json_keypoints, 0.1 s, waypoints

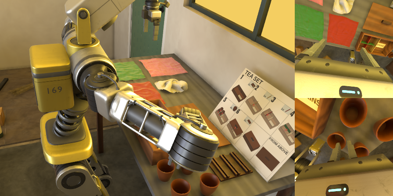R 294 -250 91, -7 8 -99, 70 -71 -11, 22. L 418 338 352, 0 0 -100, 0 -100 0, 110. Base. Camera -100 -850 803, 34 77 -53, 93 -37 7
{"right": {"points": [302.6, -259.5, 210.3, 279.0, -235.6, 93.2, 308.3, -265.2, 88.7]}, "left": {"points": [418.2, 338.4, 471.8, 418.3, 273.4, 351.8, 418.2, 403.4, 351.8]}, "base": [0.0, 0.0, 0.000]}

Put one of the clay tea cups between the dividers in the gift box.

{"right": {"points": [303.0, -258.0, 199.1, 278.8, -235.2, 82.0, 308.5, -264.4, 77.6]}, "left": {"points": [418.4, 338.4, 471.7, 418.5, 273.4, 351.7, 418.4, 403.4, 351.7]}, "base": [0.0, 0.0, -0.001]}
